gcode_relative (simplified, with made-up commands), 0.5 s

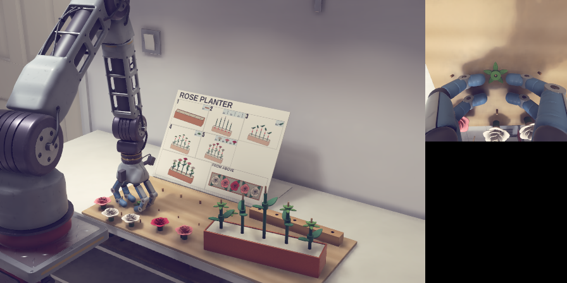R 660 108 10, 0 -1 -100, -1 -100 1, 31, tips 19 -24 131, 18 23 130, -18 24 131, -18 -23 131. Base. Camera -416 -927 802, 76 53 -37, 57 -82 0

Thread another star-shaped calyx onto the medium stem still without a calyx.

G91 G1 X0.3 Y0.3 Z-3.1 A0.0 B0.0 C-0.5 S18.9
M100 (thumb) 0.0 6.1 0.0
M100 (index) 0.0 -6.5 0.1
M100 (middle) 0.0 -6.5 0.0
M100 (ring) 0.0 7.0 0.0
